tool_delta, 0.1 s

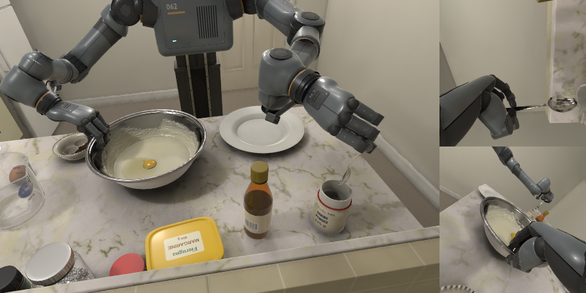R -361 433 613, 21 98 -4, 96 -21 -19, 6, tips 17 40 123, 25 62 124, 6 64 124, -14 66 120. L 240 284 359, 84 44 -30, 16 32 93, 0, tips 17 -34 108, 24 -51 109, 6 -45 66, -13 -41 59. Camera 519, -3 61 79, 100 6 0

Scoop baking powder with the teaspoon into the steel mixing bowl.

R500500500500500500494t501506498i500496499m500499500r500499500 L510505507499499500500t502496498i500503498m500500499r500500500
